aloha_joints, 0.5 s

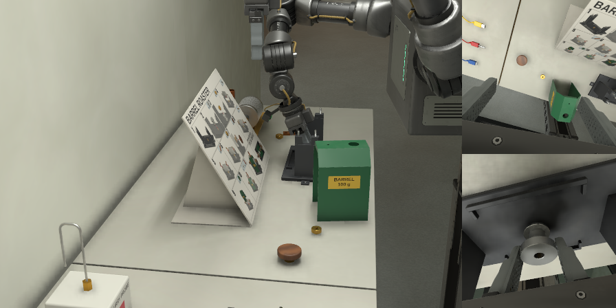R joints 96 23 -118 119 -61 16 10, 344 -154 52, -40 5 -91, -11 -99 0, 44. L joints 156 24 -139 94 -78 56 139, 474 306 458, 0 0 -100, 0 -100 0, 110. Torso joints 837. Base. Camera 422 1604 754, 8 -92 -38, -100 -8 -3
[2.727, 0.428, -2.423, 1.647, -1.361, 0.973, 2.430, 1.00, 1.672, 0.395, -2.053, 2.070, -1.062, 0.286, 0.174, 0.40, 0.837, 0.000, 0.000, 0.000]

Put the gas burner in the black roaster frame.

[2.726, 0.427, -2.424, 1.646, -1.361, 0.973, 2.429, 1.00, 1.657, 0.391, -2.058, 2.057, -1.060, 0.277, 0.163, 0.50, 0.837, 0.000, 0.000, 0.000]
